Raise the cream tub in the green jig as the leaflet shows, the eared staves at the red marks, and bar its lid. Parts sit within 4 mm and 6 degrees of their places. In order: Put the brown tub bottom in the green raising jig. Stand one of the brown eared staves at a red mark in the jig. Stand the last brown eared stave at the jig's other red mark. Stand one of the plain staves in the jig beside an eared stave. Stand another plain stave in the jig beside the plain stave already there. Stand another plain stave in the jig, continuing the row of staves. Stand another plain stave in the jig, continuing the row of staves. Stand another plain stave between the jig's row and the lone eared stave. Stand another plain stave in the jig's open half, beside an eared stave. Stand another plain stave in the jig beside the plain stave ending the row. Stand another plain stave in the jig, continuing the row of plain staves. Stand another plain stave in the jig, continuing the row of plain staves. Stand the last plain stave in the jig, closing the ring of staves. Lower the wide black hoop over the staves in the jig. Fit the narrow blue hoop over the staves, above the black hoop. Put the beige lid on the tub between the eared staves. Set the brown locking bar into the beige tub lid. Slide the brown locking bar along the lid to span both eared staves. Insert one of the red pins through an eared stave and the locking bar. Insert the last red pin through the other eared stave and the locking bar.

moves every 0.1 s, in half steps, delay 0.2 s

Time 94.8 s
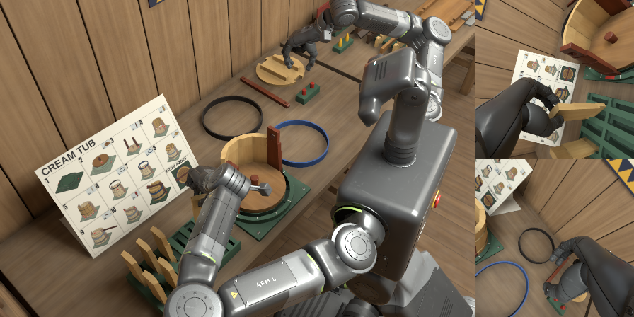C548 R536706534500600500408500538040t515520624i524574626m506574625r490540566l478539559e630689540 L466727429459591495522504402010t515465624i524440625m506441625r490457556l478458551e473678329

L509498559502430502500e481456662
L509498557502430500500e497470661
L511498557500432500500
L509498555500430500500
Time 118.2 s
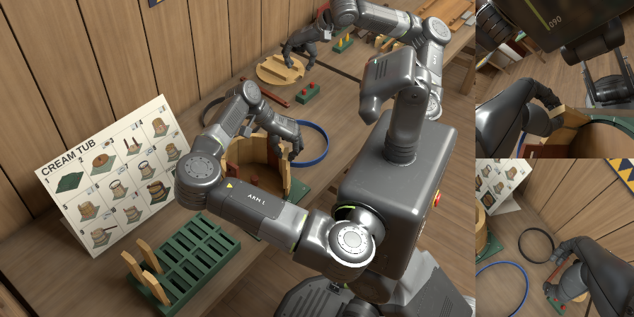C548 R537706535500600500408500538040t515520624i524574626m506574625r490540566l478539559e629690540 L523732467508600499402508515010t515467624i523442626m506441625r490457556l478458551e470681403

L502516498r500501502l501501502
Lt501492498i499505499m500502499
L500504496t501489497i498507498m500504498r499500500l501500500
Lt501487496i498508498m500506498r500499499l500499499
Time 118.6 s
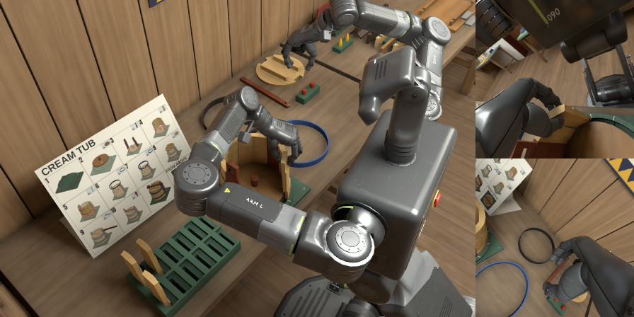C548 R536706535500600500408500538040t515520624i524574626m506574625r490540566l478539559e629690540 L523736468509600499401509515011t515467624i524442625m506440625r490458557l478459552e469686403

Lm500505498r500499498
Lt501488497i499507498m500504499l500500499
L502494498t501489497i499506498l500500499
L502490498t501490497m500503499
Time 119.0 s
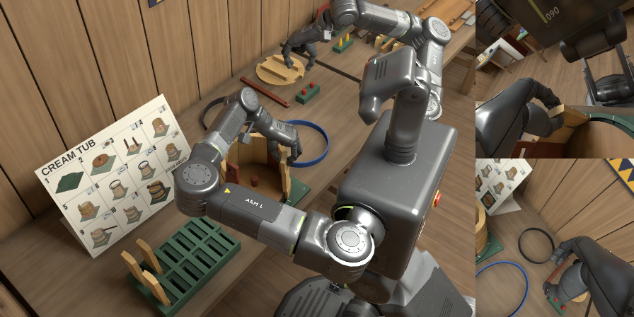C548 R536706535500600500408500538040t515520624i524574626m506574625r490540566l478539559e629690540 L522737467508600499401509515010t515467624i524443626m506441625r490457557l478458552e469686403

L500490498t501491498i499505498
L500492496t501493498m500502499
Lt501494498i499504498
Lr500500501l501500501
